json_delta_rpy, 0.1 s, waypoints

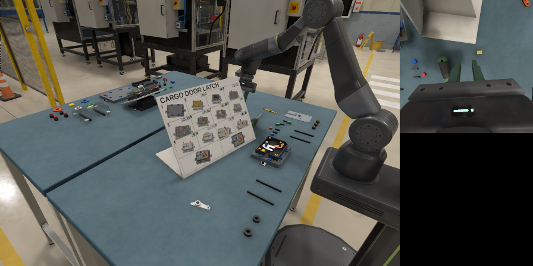R 606 -71 98, -1 36 -93, 100 1 -1, 26. Base. Camera 141 887 553, 51 -69 -52, -80 -60 2

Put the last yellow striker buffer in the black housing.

{"arm": {"position": {"x": 31.9, "y": 24.2, "z": -20.0}, "rotation": {"roll": 0.7, "pitch": -0.4, "yaw": -0.2}, "grip": 0.26}, "base": {"forward": 0.2, "left": -0.1, "turn_left": 0.0}}
